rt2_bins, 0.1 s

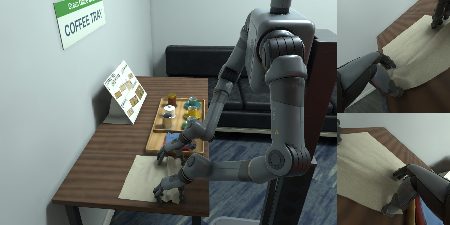R 427 -1 15, 3 2 -100, 100 4 3, 96, tips 17 -8 122, 29 106 123, 6 107 125, -18 107 121. L 398 214 16, 1 -2 -100, -100 -5 -1, 69, tips 17 -5 124, 27 -86 125, 6 -96 124, -16 -85 121. Base. Camera 260 1018 868, 15 -86 -49, -99 -16 -2

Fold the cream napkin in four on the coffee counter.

0 128 128 128 128 128 128 0 128 128 128 128 128 128 128 129 128 128 128 128 128 128 128 128 128 128 72 128 128 128 128 128 128 128 128 128 128 128 128 128 128 128
